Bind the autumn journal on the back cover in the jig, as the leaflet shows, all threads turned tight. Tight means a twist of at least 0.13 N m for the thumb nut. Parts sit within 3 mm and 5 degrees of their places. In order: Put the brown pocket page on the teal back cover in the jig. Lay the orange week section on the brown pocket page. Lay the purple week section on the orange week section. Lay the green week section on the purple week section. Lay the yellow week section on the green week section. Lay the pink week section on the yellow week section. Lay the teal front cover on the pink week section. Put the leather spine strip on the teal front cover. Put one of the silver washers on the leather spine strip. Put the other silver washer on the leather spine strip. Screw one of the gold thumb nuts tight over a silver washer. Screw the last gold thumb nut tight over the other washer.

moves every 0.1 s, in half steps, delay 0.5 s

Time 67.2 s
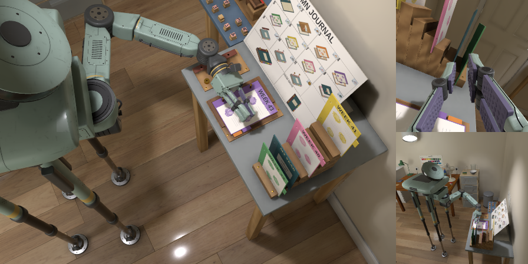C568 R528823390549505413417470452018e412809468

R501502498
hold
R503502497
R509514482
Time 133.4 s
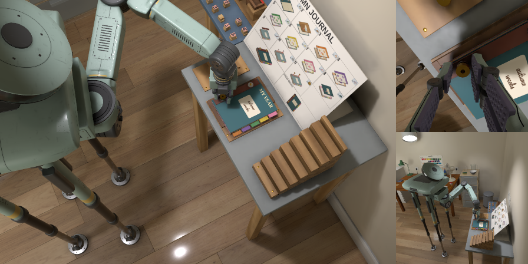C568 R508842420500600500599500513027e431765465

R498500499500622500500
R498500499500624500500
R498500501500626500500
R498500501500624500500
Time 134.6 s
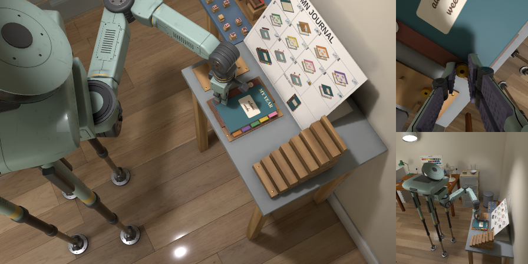C568 R509842420501600500433500426017e432782468

R501500504502624501500
R501500504502624499500
R501500502501624498500
R501500502501626498500
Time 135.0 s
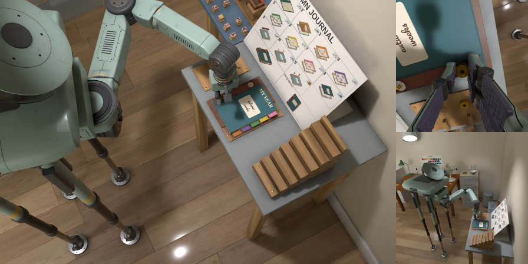C568 R509842420500600499400500507017e433786469

R501500502501624498500
R499500502500626500500
R499500502500616500500
R500500500501574498500
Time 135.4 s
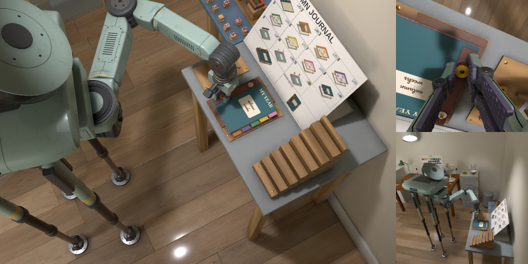C568 R509842420500600500443500582017e433789469

hold
R500500500500504500500
hold
R500500500500492500510
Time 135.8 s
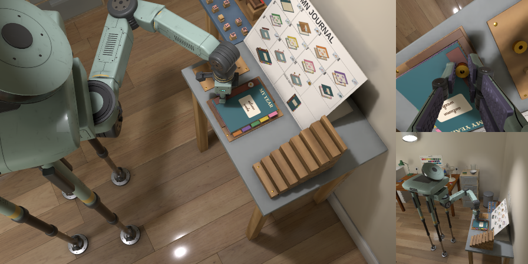C568 R509842420500600500526500597017e433791469

R500500500500450500500
R502500501500406500500e500494500
R502500501500382500500
R502500501500376500500
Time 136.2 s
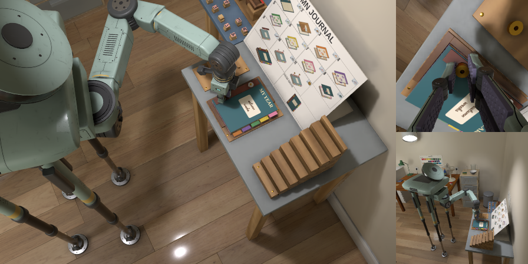C568 R509842420500600500538500592017e433792469

R500500500500374500500
R500500500500376500500e500492500
R500500500500376500500
R500500500500376500500
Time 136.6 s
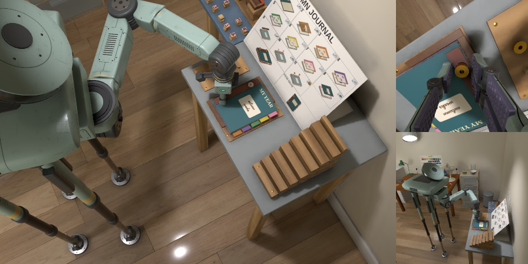C568 R509842420500600500484500599027e433791469

R500500500500378500500
R500498500498374499500
R500498500498378499500
R500500500500374500500
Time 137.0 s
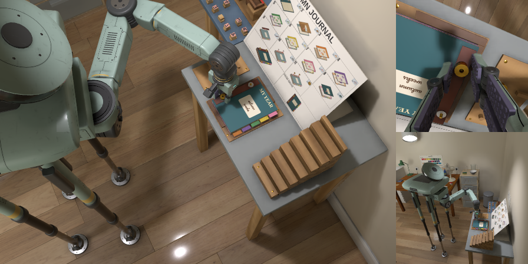C568 R509842420500600500412500548027e433788469

R499500502500376500500
R500500500500376500500
R498500499500378500500
R498500499500376500500
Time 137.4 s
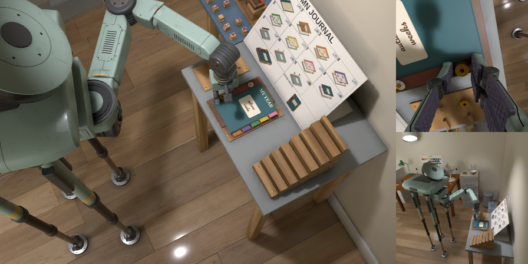C568 R509842420500600500408500462027e433784469

R500500500500376500500
R500498500500378500500e497482497
R500498500500374500500
R498500499500376500500
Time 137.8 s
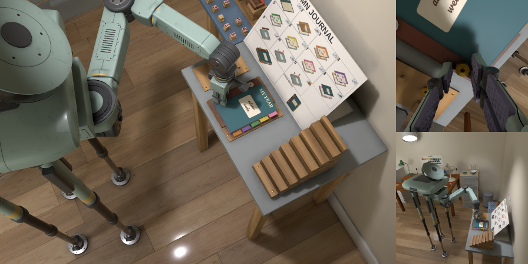C568 R509842420500600500471500404027e432780468

R500500500500376500500
R501500498498378499500
R500500500500376500500e500474494
R500500500500390500473
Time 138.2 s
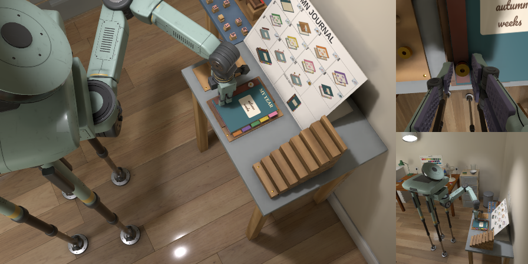C568 R509842420500600500557500418027e432775467

R501498498500476500500
R500500500500566500500
R499500502500616500500
R499500502500622500500
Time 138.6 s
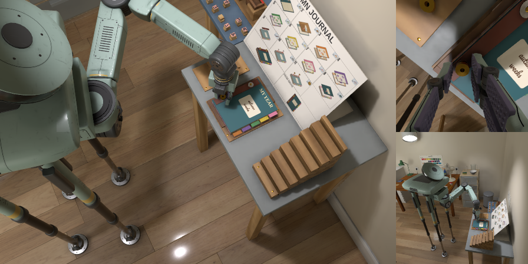C568 R509842420500600500600500494027e432769466

R500500500500626500500e500534508
R500500500500624500500
R500500500500626500500
R502500501500624500500
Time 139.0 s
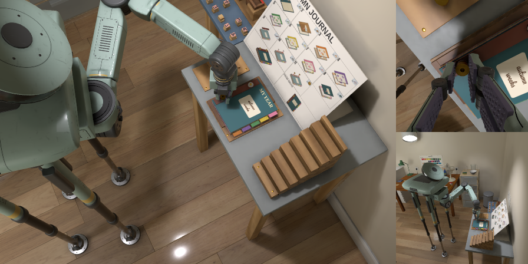C568 R509842420500600500596500471018e432770466

R502500501500624500500
R500500500500624500500
R500500500500624500500
R500500500500624500500
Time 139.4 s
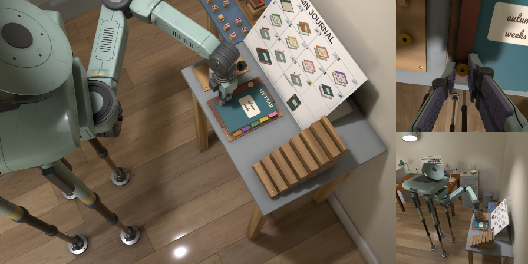C568 R509842420500600500537500407017e432776468

R501502498500624500500e503526503
R501502498500622500500
R501502498500624500500
R501502498500622500500
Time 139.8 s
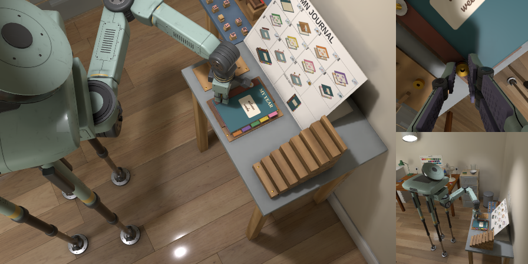C568 R509842420500600500450500413017e432781468

R500502500500622500500
R500502500500622500500
R498502499500624500500
R498502499500626500500e502522501
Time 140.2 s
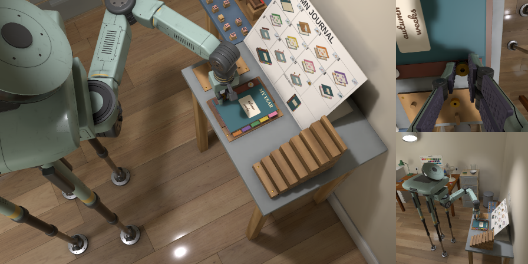C568 R509842420500600500401500485017e433785469

R498502499500622500500
R498502499500624500500
R498502499500622500500
R498502499500614500500
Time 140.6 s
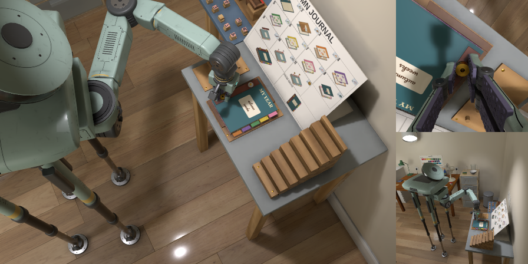C568 R509842420500600500427500568017e433788469

R500502500500574500500
R500502500500530500500
hold
hold
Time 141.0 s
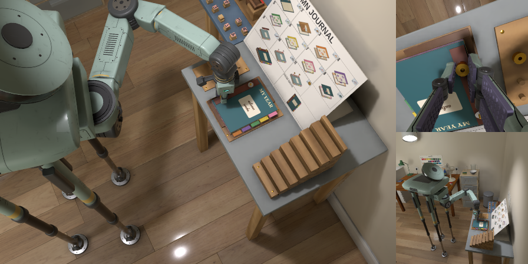C568 R509842420500600500506500600017e434791469

R499502502500450500510
R499500502500400500500
R500500500500376500500e500494500
R502500501500378500500
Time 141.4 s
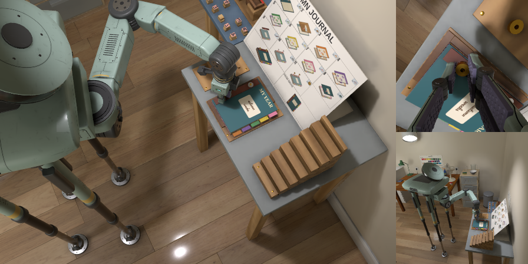C568 R509842420500600500539500592017e434792469

R502500501500376500500
R500500500500376500500
R500498500500376500500
R499500502500378500500
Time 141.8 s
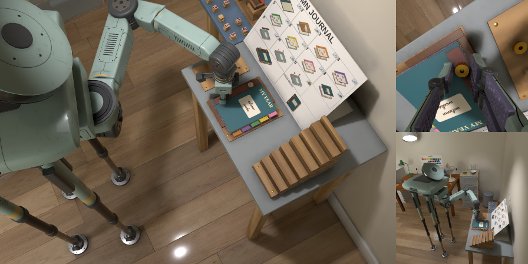C568 R509842420500600500483500599027e434791469

R499500502500374500500
R500500500500374500500
R500498500500376500500
R500500500500376500500
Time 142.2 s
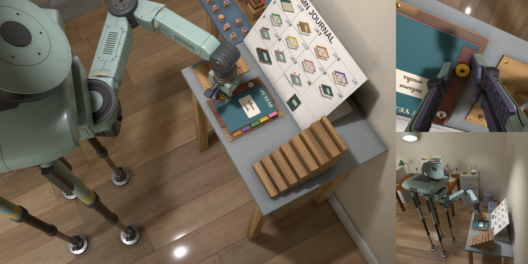C568 R509842420500600500413500549027e434788469

R499500502500378500500
R499500502500378500500
R500498500500376500500
R498498499500376500500
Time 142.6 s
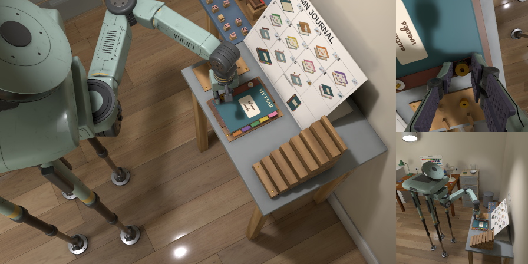C568 R509842420500600500408500461027e433785469

R498500499500374500500
R498500499500376500500
R500500500500378500500
R500500500500378500500
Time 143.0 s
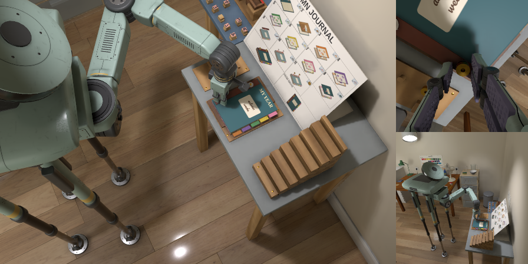C568 R509842420500600500471500404027e432780468

R500500500500378500500e498480493
R500500500500376500500
R500498500500376500500
R500498500500392500473
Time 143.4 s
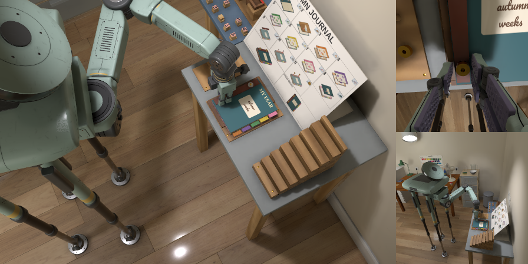C568 R509842420500600500558500418027e432775468

R500500500500476500500
R500500500500568500500
R500500500500614500500e499534510
R500500500500622500500
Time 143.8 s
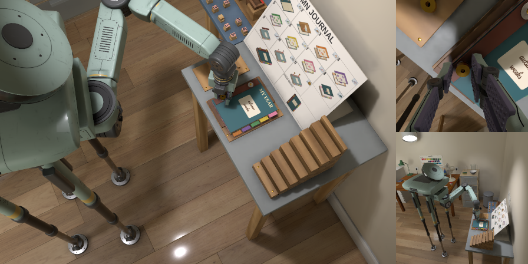C568 R509842420500600500600500494027e431769466

R500500500500624500500
R500500500500622500500
R500500500500626500500
R499500502500624500500
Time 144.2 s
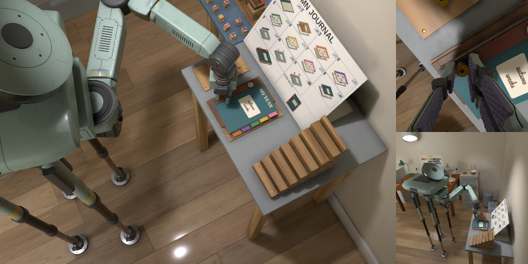C568 R509842420500600500596500471018e431771466

R499500502500622500500e501528504
R499500502500624500500
R499500502500622500500
R499500502500624500500
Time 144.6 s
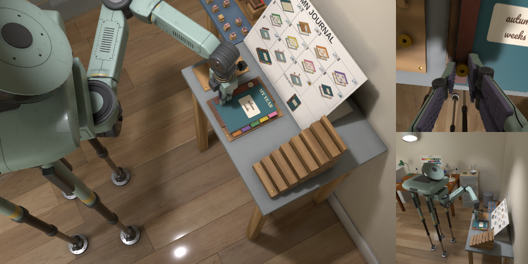C568 R509842420500600500536500407017e432777468

R499500502500622500500
R499500502500624500500
R499500502500622500500
R499500504502622501500
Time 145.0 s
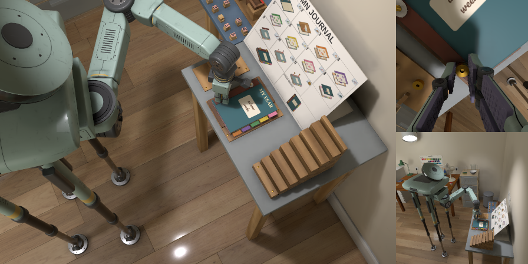C568 R509842420500600500450500413017e432782468

R501500504502624499500e502520501
R501500502501626498500
R501500502501626498500
R501500502501624498500
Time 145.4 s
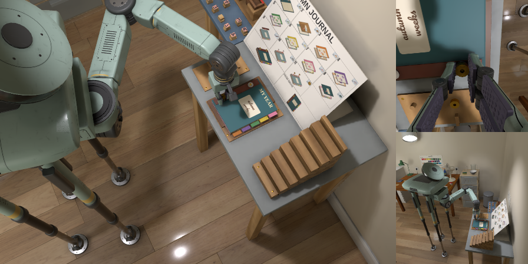C568 R509842420500600499401500484017e433785469

R501500502501626498500
R501500502501624498500
R501500502501622498500
R502500501501616498500
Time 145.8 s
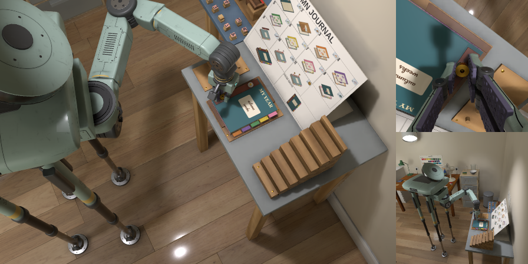C568 R509842420500600499426500567017e433789469

R502500501500574500500
R500500500500530500500
hold
hold
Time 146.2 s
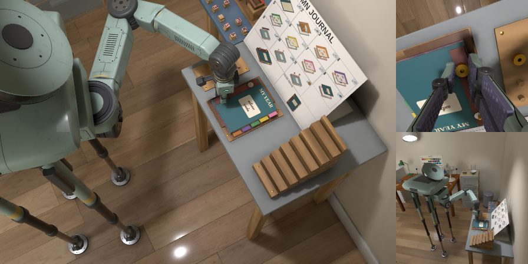C568 R509842420500600500507500600017e434792469

R500500500500450500510
R500500500500400500500
R500500500500380500500e500496500
R500500500500378500500
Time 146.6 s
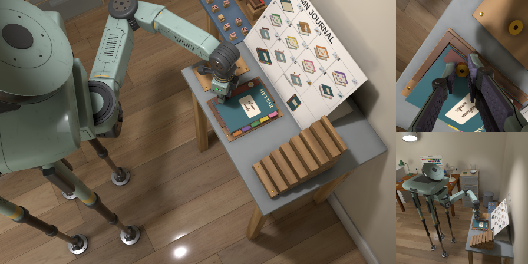C568 R509842420500600500539500592017e434792469

R502500501500378500500
R500502500500378500500
R500500500500378500500
R500500500500376500500
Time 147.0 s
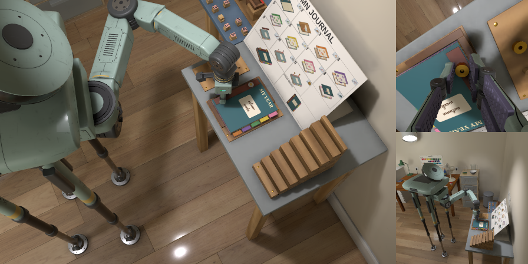C568 R509842420500600500483500599027e433791469

R502498501500378500500
R500498500500376500500
R500500500500376500500
R500500500500378500500
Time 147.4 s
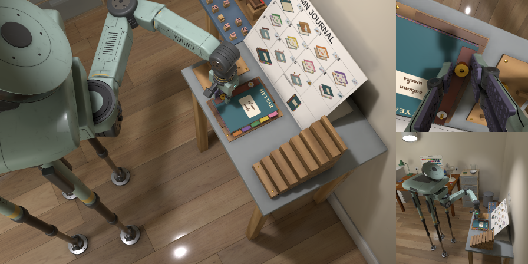C568 R509842420500600500413500549027e433788469

R499500502500378500500
R498500501500376500500
R498500499500376500500
R500498500500378500500e497482497
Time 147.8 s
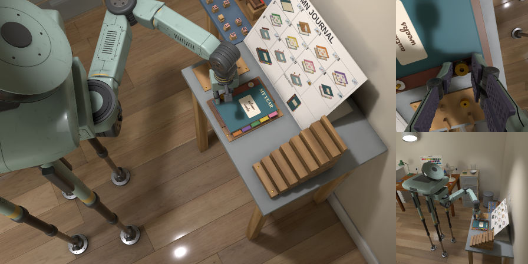C568 R509842420500600500407500464027e433785469

R500498500500378500500
R500500500500376500500
R498500499500374500500e497478497
R499500498500374500500
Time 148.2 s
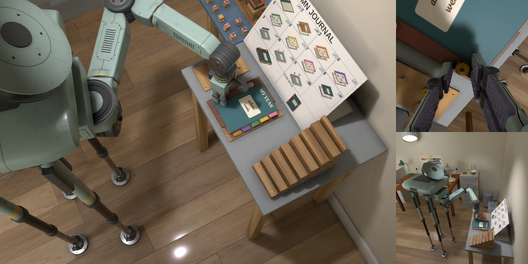C568 R509842420499600500470500405027e432780468

R500500500500378500500
R500500500500378500500
R500498500500376500500e500476494
R501498498500378500500
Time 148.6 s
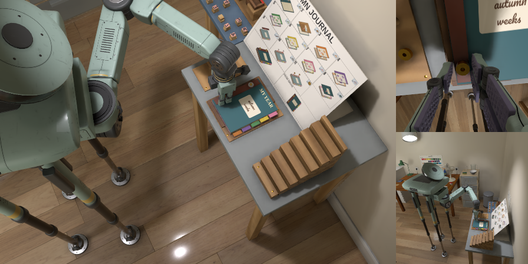C568 R509842420500600500555500416027e432776467

R501500498500376500500
R500500500500384500473
R500500500500428500500
R500500500500474500500
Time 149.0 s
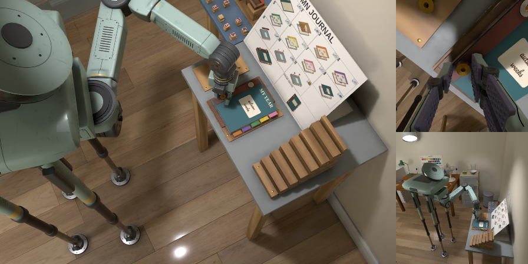C568 R508842420500600500599500489027e432770466

hold
R500500500500500500500
hold
hold
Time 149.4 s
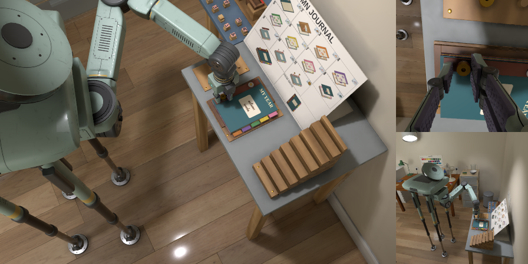C568 R509842420500600500580500561020e432764464

hold
hold
hold
R500500500500550500500
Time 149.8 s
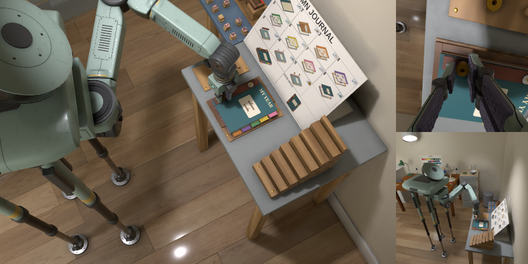C568 R509842420500600500578500562017e432764464

R500500500500598500500
R500500500500620500500e499538512
R500500500500620500500
R500500500500624500500
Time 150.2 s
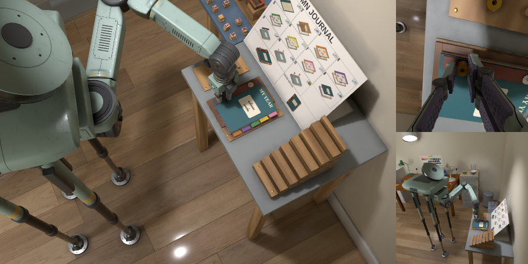C568 R509842420500600500578500562017e432764464

R500500500500622500500
R500500500500622500500
R500500500500622500500
R500500500500622500500e503530505
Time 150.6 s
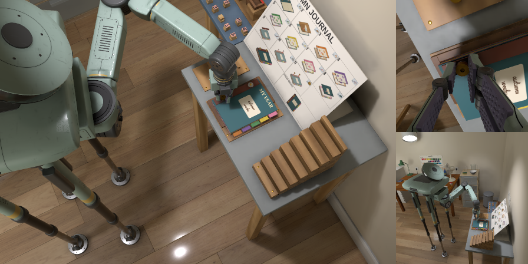C568 R509842420500600500599500489017e432771466

R500500500500624500500
R500500500500622500500
R500500500500620500500
R500500500500622500500
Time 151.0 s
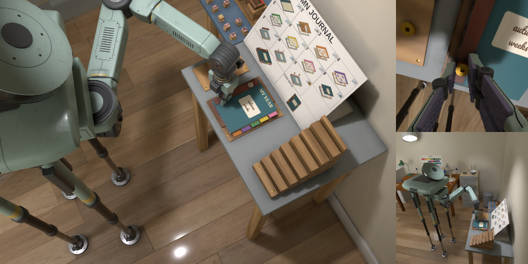C568 R509842420500600500554500416017e432776467

R500500500500624500500
R500500500500622500500
R500500500500624500500
R500500500500622500500e504522501
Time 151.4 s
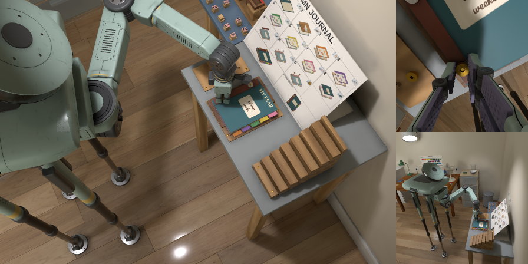C568 R509842420500600500469500405017e432781468

R500500500500624500500
R500500500500624500500
R500500500500622500500
R500500500500622500500
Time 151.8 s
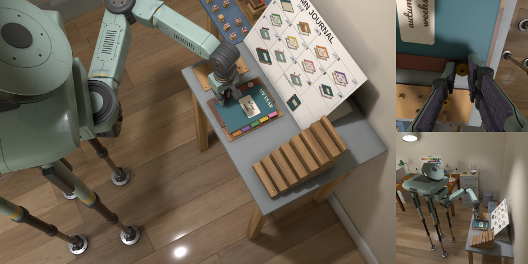C568 R509842420500600500407500464017e433784469

R500500500500626500500
R500500500500626500500
R500500500500626500500
R500500500500626500500
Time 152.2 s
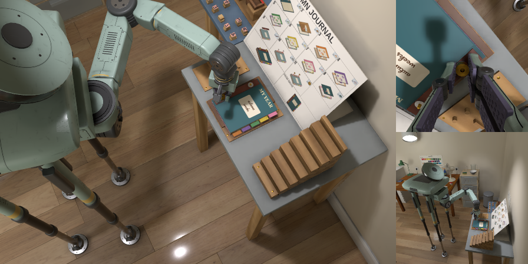C568 R509842420500600500413500549017e433788469

R498500499500618500500e499520502
R498500499500576500500
hold
R498500499500506500500
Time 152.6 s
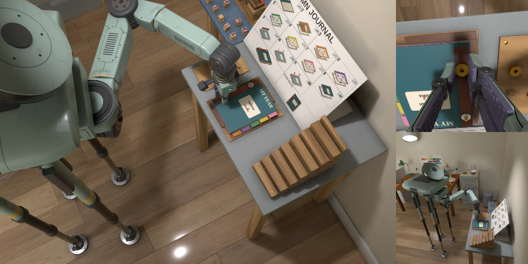C568 R509842420500600500483500599017e434791469

hold
R498500499500502500511
hold
hold
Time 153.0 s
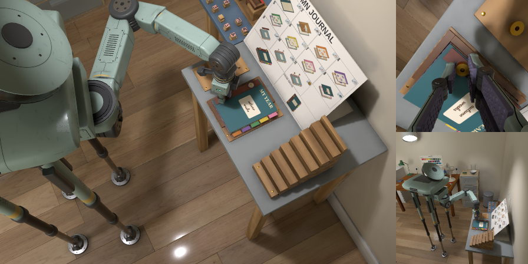C568 R509842420500600500538500593017e434793469

hold
R502498501500496500500
R502484501500486500500
R500470500500470500500
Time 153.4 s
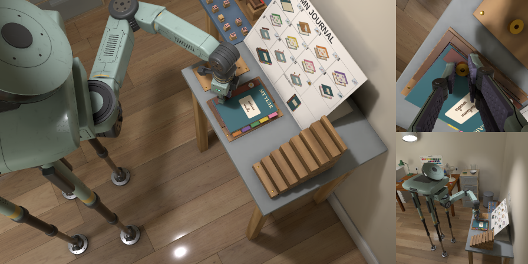C568 R509842420500600500539500592021e434793469

R500472500500440500500
R499486502499414502500
R498494508499400502500
R496498515500394500500
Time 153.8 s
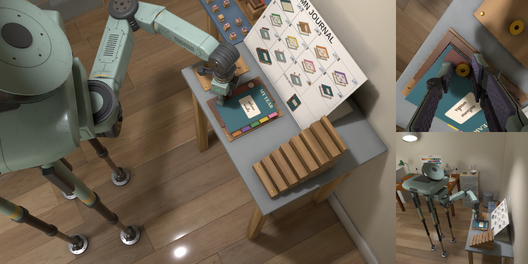C568 R509841420500600500535500594028e434793469

R495502524500394500500
R493506531500394500500
R491508537500394500500
R491508539500394500500
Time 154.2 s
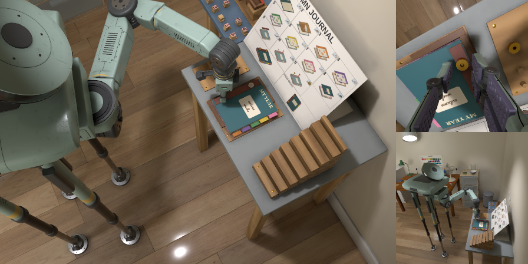C568 R509837420499600500480500598028e434788469

R493510540500394500500
R493510540500396500500
R490510541500392500500
R491508537500394500500e473496500
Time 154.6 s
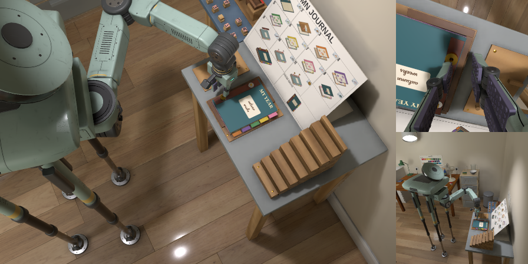C568 R507838426500600500417500556028e428785469

R491508537500396500500e477498500
R492508535502402501500
R493508529502420501500
R496506520500442500500
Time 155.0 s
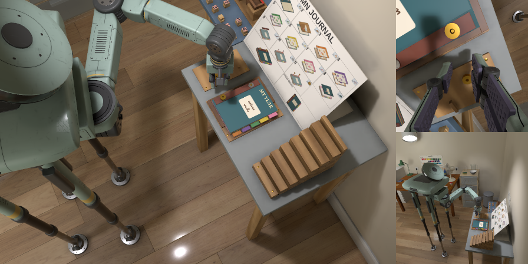C568 R506840435499600499401499483028e422783469

R499502512500470500500
R499500504500490500500
hold
hold
